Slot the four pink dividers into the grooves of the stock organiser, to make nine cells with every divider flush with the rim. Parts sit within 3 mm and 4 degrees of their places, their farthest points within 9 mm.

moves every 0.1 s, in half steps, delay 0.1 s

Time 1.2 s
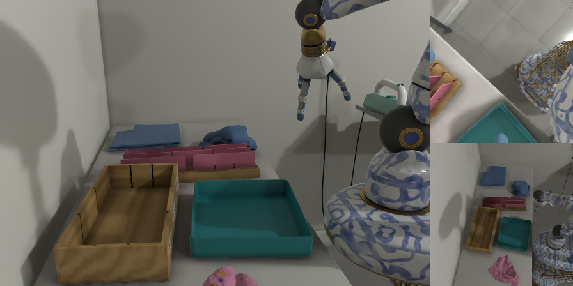C519 R571556507522589539532531411142t500418647i571541647m429541647e629481449

hold
R500494500
R500482500e500482500
R500466500e500464500
R500452500e500454500
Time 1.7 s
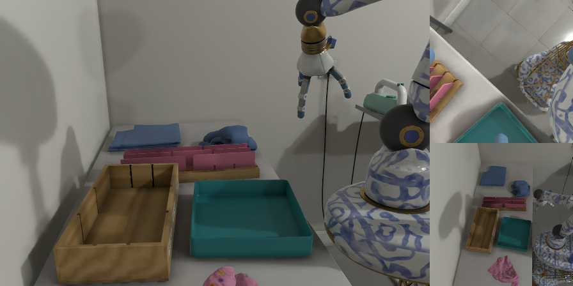C519 R571552507522589539532531411142t500418647i571541647m429541647e629477449

R500446500e502456499
R500450500e500458500
R500454500e500458500
R500460500e500458500
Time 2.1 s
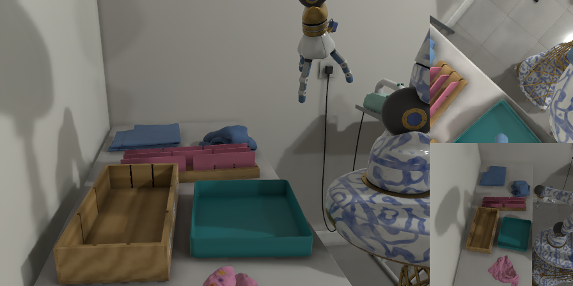C519 R571541507522589539532531411142t500418647i571541647m429541647e629468448

R500464500e498458501
R500474500e496458502
hold
hold
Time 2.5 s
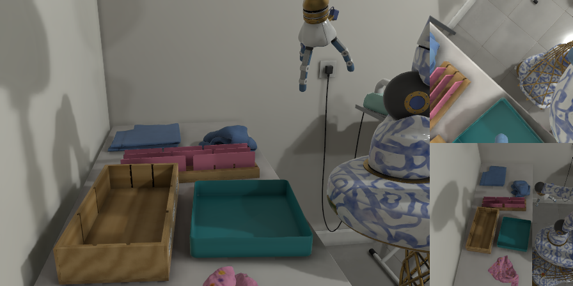C519 R571536507522589539532531411142t500418647i571541647m429541647e629461449

hold
hold
hold
R491494504t500504500i497498500m503498500
R478488510503500501500t500509500i492495500m508495500
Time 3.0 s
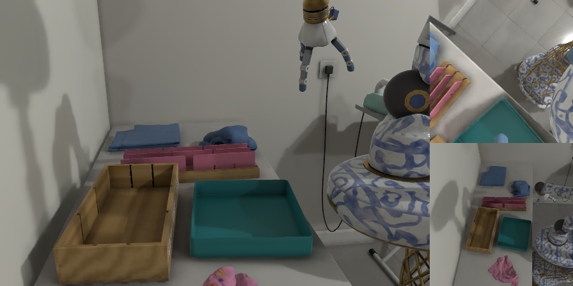C519 R571536507522589539532531411142t500418647i571541647m429541647e628461449

R455482518506500504500t500512500i490494500m510494500
R434474525510498507500t500510500i491495500m509495500
R417470530510498509500t500507500i491495500m509495500
R406470530510498509500t500506500i491495500m509495500
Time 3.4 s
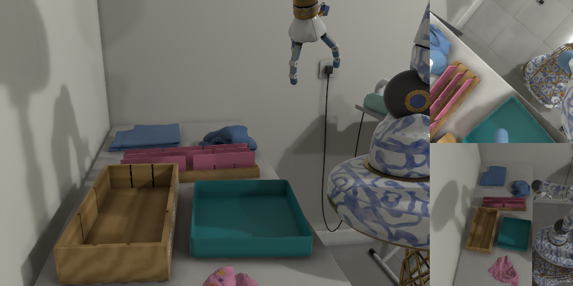C519 R560531511519588543531536412122t500431647i560534647m440534647e619459451

R402478530510496509500t500505500i491495500m509495500
R399484529508496509500t500506500i491495500m509495500
R397494530506494508500t500507500i491495500m509495500
R397504528504494509500t500508500i490495500m509495500
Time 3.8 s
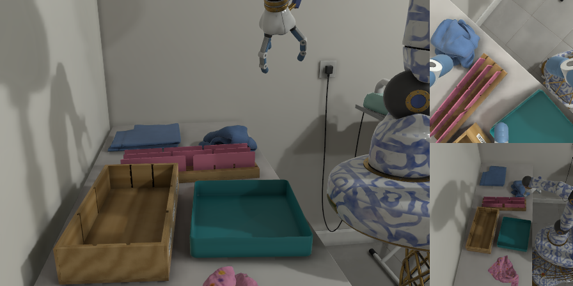C519 R539527518514586548531543415101t500438647i549528647m451528647e602458455

R398514527502494510500t500508500i490494500m510494500
R403524527500496509500t500508500i490494500m510494500
R407536528495496509500t500508500i490494500m510494500
R407546528493496510500t500508500i489494500m511494500
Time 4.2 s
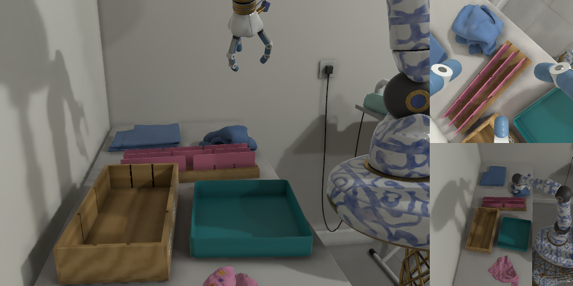C519 R518531523508587549531544416077t500448647i538522647m462522647e584462460

R414556529491496510500t500510500i489494500m511494500
R423564528487496510500t500512499i489493499m511494499
R430574529483498512500t500512499i495497499m505497499
R436580528481500513500t500513500i495497500m505497500
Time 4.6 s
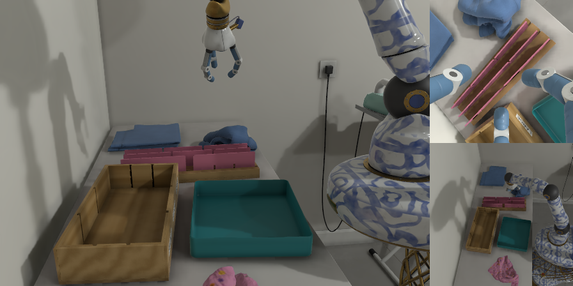C519 R501544529502591541530539413050t500461647i525515647m474515647e568469467

R444586527479502512500t500512500i497498500m504498500
R452590525477502512500t500502500i495497499m505497499
R458594525475504513500t500512496i482489492m519489492
R467598523473508514500t500503500i499500500m501500500
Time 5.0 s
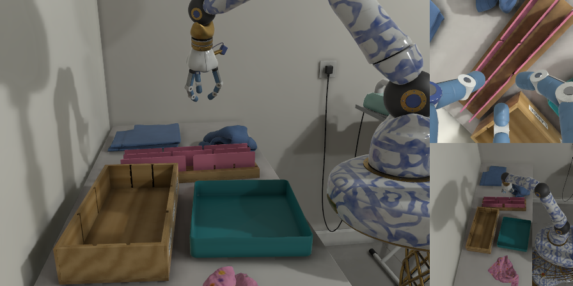C519 R489562534495596527526527407035t500471646i521512646m479512646e557479478

R472602521472510515500t500511497i490495496m509494496
R478602519472510515500t500498502i508505504m491505504
R482596514473508514500
R488584512477508512500
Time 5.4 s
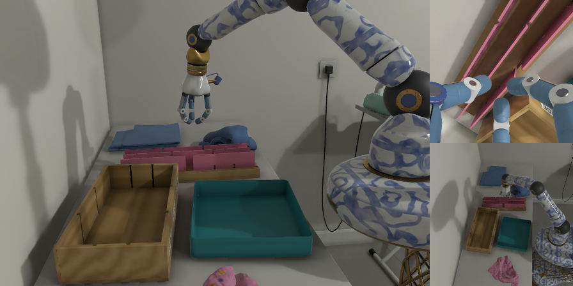C519 R483583537488599508518510402022t500478645i515509645m484509645e552492491

R494560507484506509500i504502501
R497536503491504504500m499501500
R498516501495502502500
hold
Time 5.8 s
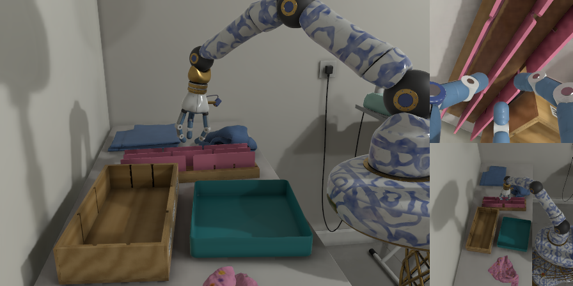C519 R481594538484599498514500401033t500475647i521512647m479512647e551498497

hold
hold
R495516498t500503500i497499500m502499500
R491532500t500505500i496497500m504497500
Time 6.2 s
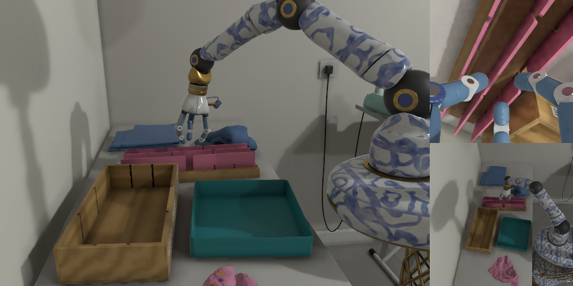C519 R481595538483598497514500401033t500475647i521512647m479512647e551498497

R491542500t500505500i496497500
R497540499t500505500i496497500m504497500
R500534500t500505500i495498500m505498500
R501528502t500505500i495498500m505498500
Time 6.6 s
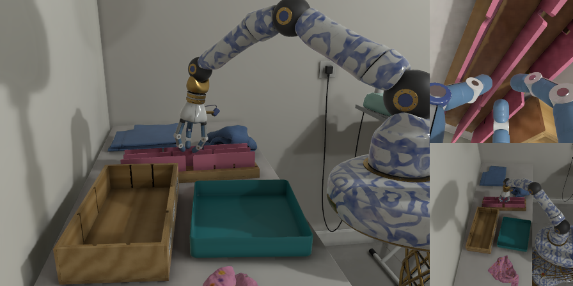C519 R480603538483599497514499401022t500481647i517509647m483509647e549503499

R499516503t500505500i495497500m505498500
R499508503t500505500i495497500m505497500
Rt500505500i495497500m505497500
Rt500505500i495497500m505497500
